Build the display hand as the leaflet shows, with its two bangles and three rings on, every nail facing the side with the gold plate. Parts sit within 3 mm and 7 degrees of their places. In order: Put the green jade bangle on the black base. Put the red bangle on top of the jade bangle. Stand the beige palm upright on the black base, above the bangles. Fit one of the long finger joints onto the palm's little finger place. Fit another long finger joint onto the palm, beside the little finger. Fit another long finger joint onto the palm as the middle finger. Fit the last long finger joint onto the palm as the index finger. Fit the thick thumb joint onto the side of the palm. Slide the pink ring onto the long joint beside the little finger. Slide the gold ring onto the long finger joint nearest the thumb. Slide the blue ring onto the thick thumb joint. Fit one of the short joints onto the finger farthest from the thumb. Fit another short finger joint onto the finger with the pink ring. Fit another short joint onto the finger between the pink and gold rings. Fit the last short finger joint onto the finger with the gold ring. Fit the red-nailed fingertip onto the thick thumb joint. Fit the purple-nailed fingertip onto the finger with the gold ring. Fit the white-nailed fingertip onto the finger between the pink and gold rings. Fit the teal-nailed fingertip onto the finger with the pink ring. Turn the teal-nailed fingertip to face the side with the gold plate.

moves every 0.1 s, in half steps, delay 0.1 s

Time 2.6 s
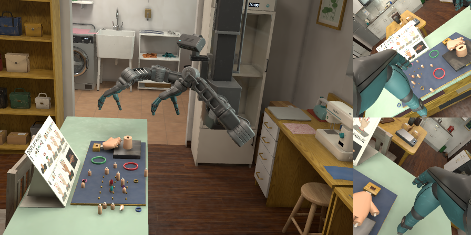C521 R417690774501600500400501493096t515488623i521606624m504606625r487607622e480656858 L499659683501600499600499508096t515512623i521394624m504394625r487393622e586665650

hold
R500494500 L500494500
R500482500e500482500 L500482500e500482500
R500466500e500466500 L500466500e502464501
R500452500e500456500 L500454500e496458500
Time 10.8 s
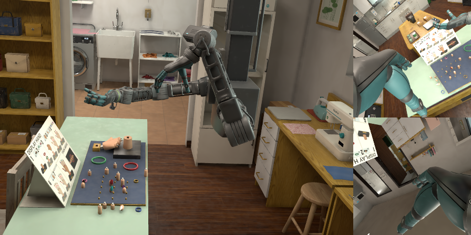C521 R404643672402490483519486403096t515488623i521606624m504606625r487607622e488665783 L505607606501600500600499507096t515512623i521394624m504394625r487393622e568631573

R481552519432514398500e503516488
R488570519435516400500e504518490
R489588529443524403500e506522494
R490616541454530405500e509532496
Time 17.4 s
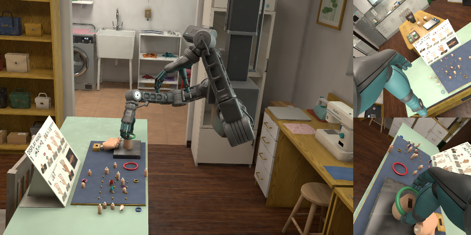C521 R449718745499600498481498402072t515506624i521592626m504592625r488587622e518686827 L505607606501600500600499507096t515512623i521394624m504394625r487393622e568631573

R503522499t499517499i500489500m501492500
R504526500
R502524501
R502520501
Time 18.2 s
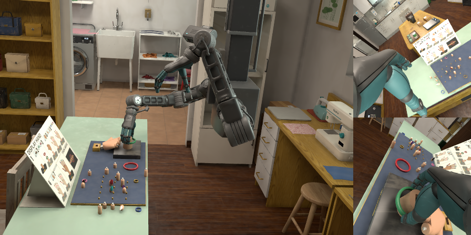C521 R450725745499600498481498402072t514505624i521591625m504592625r488587622e519688827 L505607606501600500600499507096t515512623i521394624m504394625r487393622e568631573

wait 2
R500506500501500503500
R501514498501500506500t502518499
R501518498
R500516500
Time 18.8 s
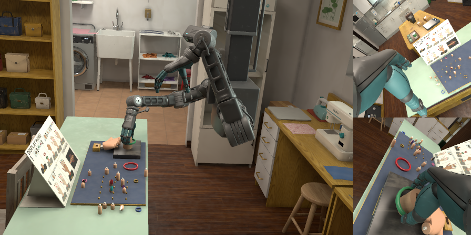C521 R450726745496600498481498402072t515505624i521591625m504592625r488587622e520689828 L505607606501600500600499507096t515512623i521394624m504394625r487393622e568631573

R500514500
R498514499
R496514500
R493514500
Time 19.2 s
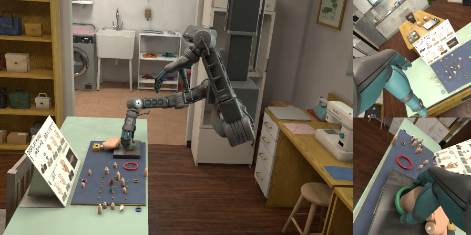C521 R450730745496600498481498402072t516505624i521591625m504592625r488587622e521690827 L505607606501600500600499507096t515512623i521394624m504394625r487393622e568631573

R493514500
R494514501
R497510501
R498506499
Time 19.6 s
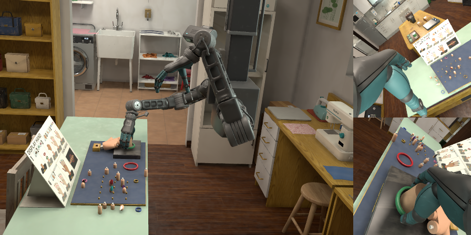C521 R448733745496600498481498402072t516505624i521591625m504592625r488587622e521691826 L505607606501600500600499507096t515512623i521394624m504394625r487393622e568631573

hold
hold
hold
Rt500509500i500495500m500496500
R500498500t501500500i500499500m500499500
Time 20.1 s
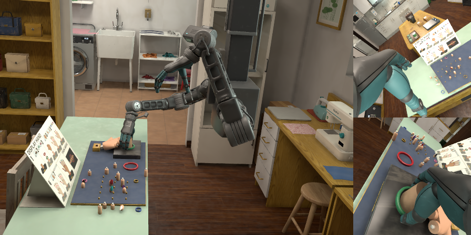C521 R448733745496600498481498402072t516505624i521592625m504592625r488587622e521691826 L505607606501600500600499507096t515512623i521394624m504394625r487393622e568631573

R500496500t500498500i500502500m500502500r500502500
R500494500t500496500i500504500m500504500r500505500
R500488500t499489500i500510500m500511500r500514500
R501476498t499489500i500505501m500509500r500514500
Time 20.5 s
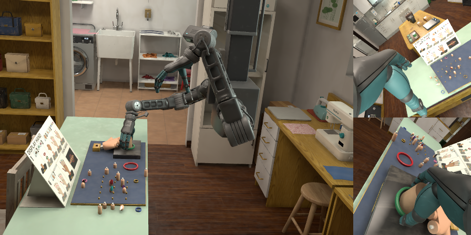C521 R448732745496600498481498402085t516498624i521598625m504598626r488593622e520691826 L505607606501600500600499507096t515512623i521394624m504394625r487393622e568631573

R502452494500502500500i500504500m500504500
R503434483
R508428453500502500500
R515436420499504497500t500501500
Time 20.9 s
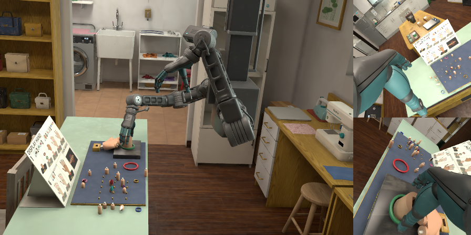C521 R449719740496600498480498402096t515491624i521601625m504602626r487603622e517688825 L505607606501600500600499507096t515512623i521394624m504394625r487393622e568631573

R521470395499506497500
R523508385499506497500e461514438
R523538385499504497500
R521552392501504498500
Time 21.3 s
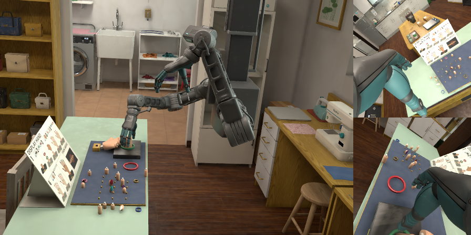C521 R454719716498600498476498403095t515492624i521602625m504602626r488603622e509691812 L505607606501600500600499507096t515512623i521394624m504394625r487393622e568631573

R520564404498504499500
R518568419498504499500
R513560446
R505544473
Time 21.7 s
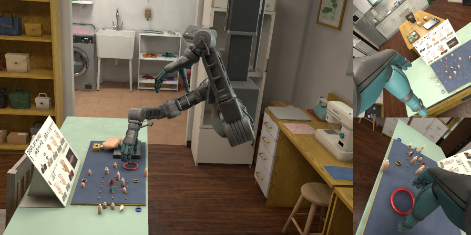C521 R458732699500600499474499403095t515492624i521602625m504602626r488603622e508697799 L505607606501600500600499507096t515512623i521394624m504394625r487393622e568631573

R501524491
hold
hold
hold
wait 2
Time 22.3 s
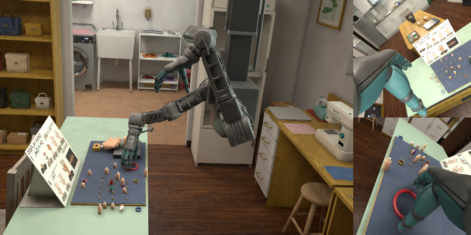C521 R458735698499600498474498403095t515492624i521602625m504602626r488603622e508698799 L505607606501600500600499507096t515512623i521394624m504394625r487393622e568631573

R499500502
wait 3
R501512498
R499522497500502500500
R499522497
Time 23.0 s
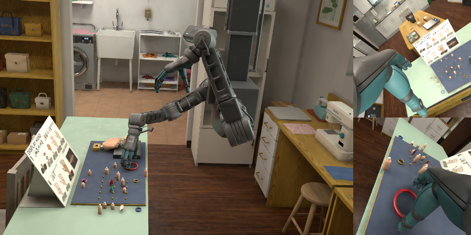C521 R458738698500600498473498404095t515492624i521602625m504602626r488603622e509699798 L505607606501600500600499507096t515512623i521394624m504394625r487393622e568631573

R501516498
hold
R500504500
hold
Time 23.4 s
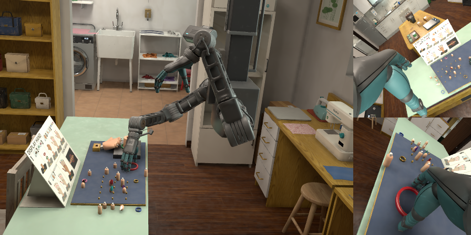C521 R458740698499600498473498404095t515492624i521602625m504602626r488603622e510700798 L505607606501600500600499507096t515512623i521394624m504394625r487393622e568631573

hold
Rt500507500i500494500m500495499r500495500
Rt500513500i500488500m500489499r500489500
Rt500512500i500489500m500488500r500489500
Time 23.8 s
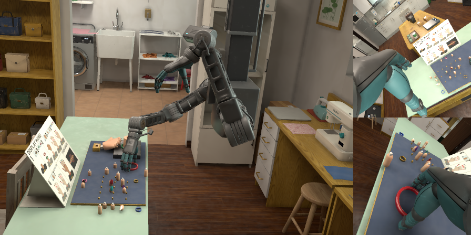C521 R458740698499600498473498404076t515502624i521592626m504594625r488594622e510700798 L505607606501600500600499507096t515512623i521394624m504394625r487393622e568631573

Rt500502500i499500500m500498500
Rt500507501i500498501m500500501r500496500
Rt500514501i500494501m500498500
R500498500t501517500i500491500m500495500
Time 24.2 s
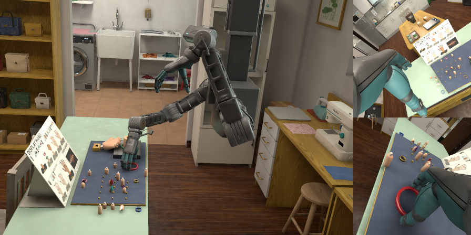C521 R458740698499600498473498404073t515505625i521592626m504593625r488589622e510700798 L505607606501600500600499507096t515512623i521394624m504394625r487393622e568631573

R500488500i499491500m500494500
R499474502t501515499i499490500m500493499r500499500
R499452509500498500500t501516499i499489500r500498500
R496436521
